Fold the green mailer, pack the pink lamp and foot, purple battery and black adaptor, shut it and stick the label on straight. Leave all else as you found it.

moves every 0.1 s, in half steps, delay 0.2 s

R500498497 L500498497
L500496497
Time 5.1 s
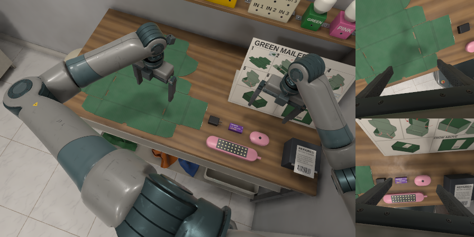C566 R593693344500600500586500449128e630655274 L487690363500600500586500448128e417628315

hold
R501496498e505496506 Le503510502
Re509496509
Re513498509 Le502518504
Re512500511 Le503518507
Re514500512 Le503520507
Re515500513 Le503524507
Re517500514 Le504528508
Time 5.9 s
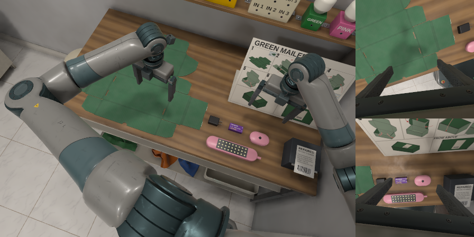C566 R593692344500600500586500449128e632655275 L487690363500600500586500448128e416630316

R501496496e517500514 Le504532508
Re518502515 Le506536509
Re517502517 Le506538509
Re518500515 L502496497e506542512
Re518500515 Le506542512
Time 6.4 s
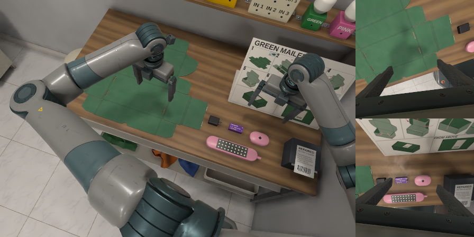C566 R592692344500600500586500449128e636656278 L486690363500600500586500448128e416636317

Re518500515 Le506544512
Re517500517 L508496499e506546512
R510502500e493510510 Le499514502 B500500500
R513502499499500502500e487496498 Le493480493 B500500500
hold
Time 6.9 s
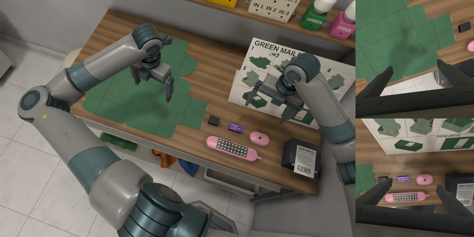C566 R590692344500600500586499449128e639657280 L485690362501600500586499449128e418644319

hold
hold
R502498497500500500500
R496496499
R490496503
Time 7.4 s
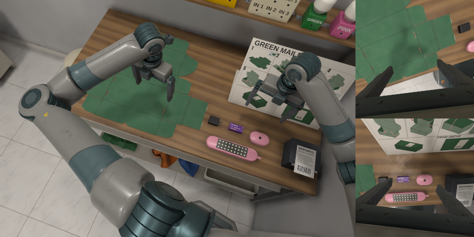C566 R590692344500600499586500450128e638657280 L486690363500600500586500449128e418642319

R485498504
R485498504
hold
hold
hold
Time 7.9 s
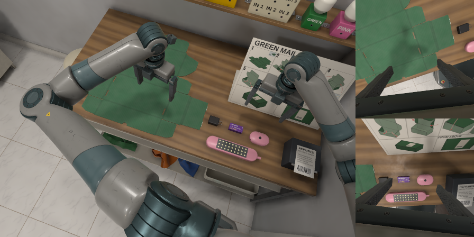C566 R589692345500600499586500450128e636656281 L487689363500600500586500448128e417641318

hold
L502498497 B499502500
B498508500
B495516499
B492524499
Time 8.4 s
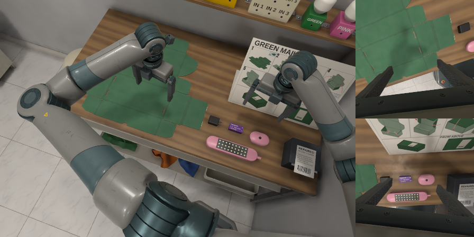C566 R588692345500600499586500450128e635656281 L486689363500600500586500449128e416641318

B489531500
B487538500
B485545500
B483551499
B482556499
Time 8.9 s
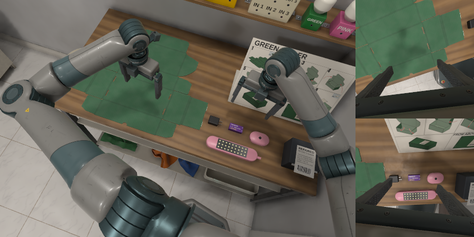C566 R575692348500600499586500450128e621656284 L473689366500600500586500449128e403640321

B480560499
B479563500
B478565500
B478567500
B478568499
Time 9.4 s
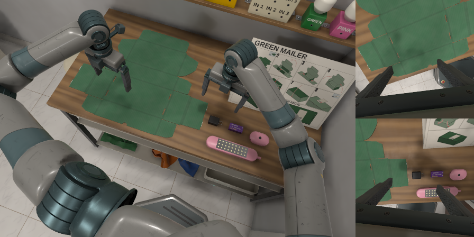C566 R545692354500600499586500449128e592656291 L443689373500600500586500448128e373641328

B478568499
B478566499
B478564500
B479561500
B481557500
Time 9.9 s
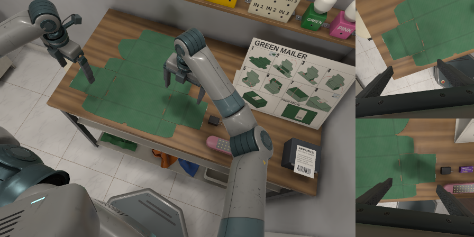C566 R507692363500600499586500449128e550656300 L405690382500600500585500448128e332641338

B483552499
B485546499
B487540499
B489533500
B491526500
